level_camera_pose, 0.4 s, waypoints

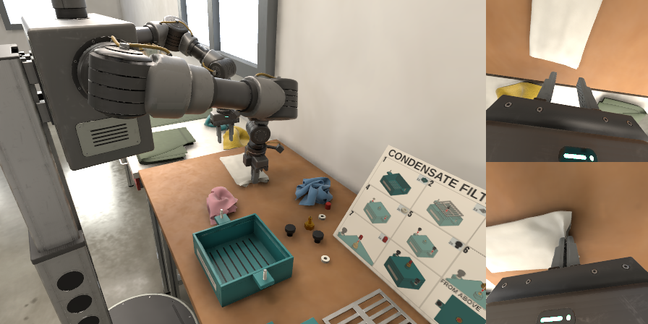R 42 620 987, -4 99 9, 36 10 -93, 2. L -76 547 1192, 0 100 -1, -92 -1 -40, 40. Base. Camera 1454, 0 48 88, 100 0 0
R510655497496599509536510407002 L481637548500600499408499460040 B500500500

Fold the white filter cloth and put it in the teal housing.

R510651498496600509536510407000
